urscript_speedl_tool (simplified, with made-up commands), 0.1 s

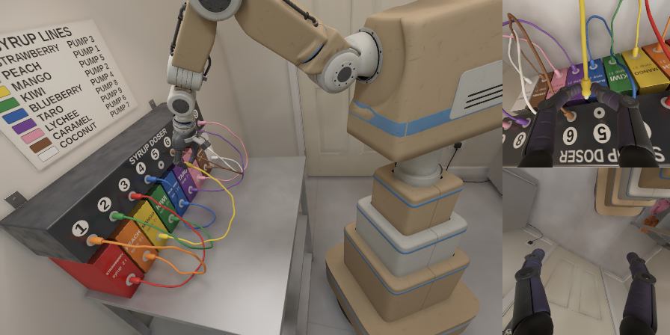R 696 324 954, 0 100 0, -97 0 -25, 126, tips 0 -74 146, 0 74 147. L -294 372 618, -35 92 20, -51 -1 -86, 10, tips 0 13 146, 0 -13 147. Base. Camera 609, -13 57 81, 98 22 0

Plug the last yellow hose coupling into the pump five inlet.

right: speedl(in_tool([0.000, 0.000, 0.000, 0.00, 0.00, 0.00]), a=5)
right: rq_move(0)
right: set_thumb([0.000, 0.000, 0.000])
right: set_index([0.000, 0.000, 0.000])
left: speedl(in_tool([-0.077, 0.012, 0.026, -0.31, -0.04, -0.59]), a=5)
left: rq_move(255)
left: set_thumb([0.000, 0.000, 0.000])
left: set_index([0.000, 0.000, 0.000])
set_base([0.000, 0.000, 0.00])
